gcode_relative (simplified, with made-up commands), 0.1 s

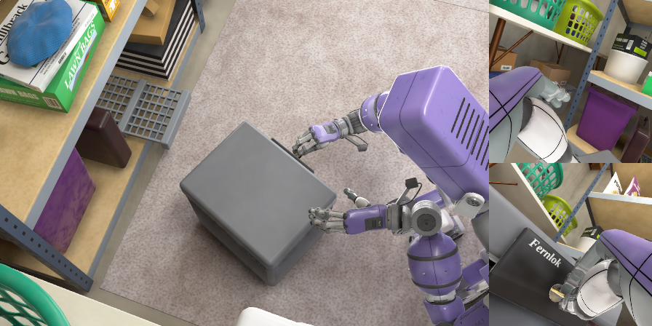R 338 -450 286, 88 0 -48, 48 1 88, 0, tips 14 36 125, 20 51 124, 3 52 124, -10 43 56. L 399 -170 586, 35 -80 -48, -93 -22 -30, 96, tips 15 12 123, 21 -106 124, 4 -106 125, -13 -107 122. Camera 722 249 1902, -12 -42 -90, -91 41 -7

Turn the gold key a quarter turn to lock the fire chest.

T1 G91 G1 X-0.3 Y-0.8 Z-1.1 A0.5 B0.4 C0.0 S0.0
